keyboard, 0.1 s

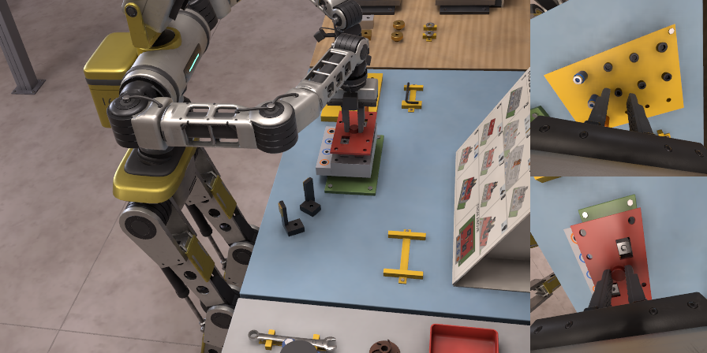R 86 1018 1342, 0 100 0, 98 0 -22, 21. L 100 1086 1621, 0 100 1, 71 0 70, 28. Base. Camera 2017, -8 65 76, 99 12 0

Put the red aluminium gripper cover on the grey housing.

R> f4 x21
